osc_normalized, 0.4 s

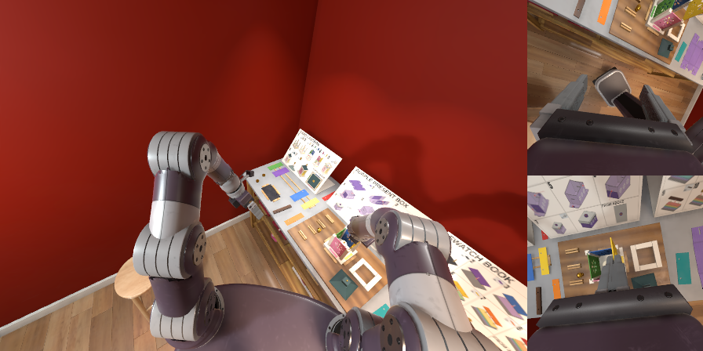R 440 -339 247, 35 -41 -84, -77 -64 0, 1. L 430 135 345, 5 -41 -91, -63 -72 29, 94. Base. Camera 23 14 967, 70 12 -71, 18 -98 0

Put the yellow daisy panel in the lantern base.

[-0.001, 0.005, -0.070, 0.000, 0.000, 0.000, 1.00, 0.000, 0.000, 0.000, 0.000, 0.000, 0.000, -1.00, 0.000, 0.000, 0.000]
